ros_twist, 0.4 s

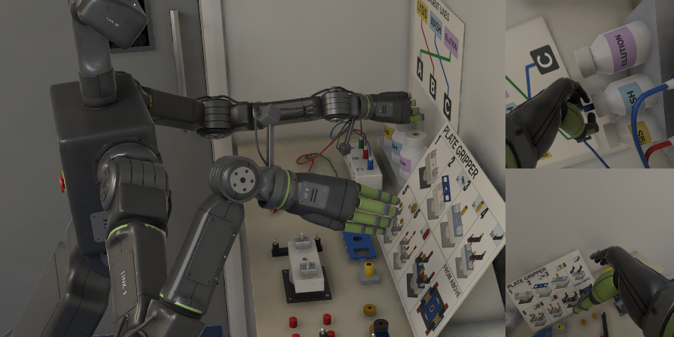R 370 -393 345, 67 51 -54, 63 -77 5, 96, tips 15 -12 123, 21 106 124, 4 106 125, -13 107 122, -28 104 102. L 771 244 159, 70 62 -35, -69 72 -8, 12, tips 17 -28 107, 17 -66 108, 6 -43 73, -10 -41 64, -22 -40 57. Base. Camera -58 -1398 967, 22 86 -46, 96 -28 -6

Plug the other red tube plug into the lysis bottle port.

right_twist: {linear: {x: 0.000, y: 0.000, z: 0.000}, angular: {x: 0.00, y: 0.00, z: 0.00}}
right_gripper: {position: 0.096}
right_thumb: {thumb_x: 0.000, thumb_y: 0.000, thumb_z: 0.000}
right_index: {index_x: 0.000, index_y: 0.000, index_z: 0.000}
right_middle: {middle_x: 0.000, middle_y: 0.000, middle_z: 0.000}
right_ring: {ring_x: 0.000, ring_y: 0.000, ring_z: 0.000}
right_little: {little_x: 0.000, little_y: 0.000, little_z: 0.000}
left_twist: {linear: {x: -0.106, y: -0.044, z: 0.000}, angular: {x: -0.32, y: 0.27, z: 0.04}}
left_gripper: {position: 0.011}
left_thumb: {thumb_x: 0.000, thumb_y: 0.000, thumb_z: 0.000}
left_index: {index_x: 0.000, index_y: 0.000, index_z: 0.000}
left_middle: {middle_x: 0.001, middle_y: 0.001, middle_z: 0.004}
left_ring: {ring_x: 0.000, ring_y: 0.002, ring_z: 0.003}
left_little: {little_x: 0.003, little_y: 0.001, little_z: 0.004}
cmd_vel: {linear: {x: 0.000, y: 0.000}, angular: {z: 0.000}}
